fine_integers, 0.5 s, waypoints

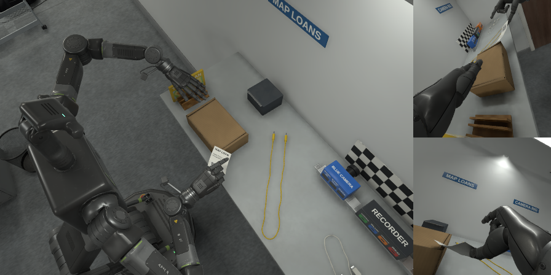R 434 -196 146, 85 23 -48, 52 -18 83, 45, tips 15 6 126, 15 89 128, 6 43 66, -9 40 58, -21 40 53. L 513 177 115, 7 -20 -98, -35 91 -21, 30, tips 56 -104 74, 27 -144 97, 4 -154 102, -18 -144 97, -40 -122 87. Base. Camera 232 -599 1185, 19 45 -87, 82 -56 -10
43355,-19622,14585,17039,16208,12308,4516,1500,617,12611,1499,8927,12764,622,4340,6576,-947,4028,5839,-2124,4002,5295,51331,17666,11538,-5582,30420,-3223,2973,5602,-10396,7412,2666,-14381,9695,449,-15357,10214,-1768,-14440,9731,-3983,-12177,8683,0,0,0

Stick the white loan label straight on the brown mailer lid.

43024,-19406,13990,17042,16217,12301,4430,1501,658,12600,1499,8872,12742,623,4440,6330,-1043,4258,5615,-2117,4071,5125,53050,18219,11098,-5586,30389,-3200,2953,5590,-10404,7408,2675,-14365,9653,435,-15298,10275,-1766,-14443,9726,-4029,-12332,8466,10,7,0
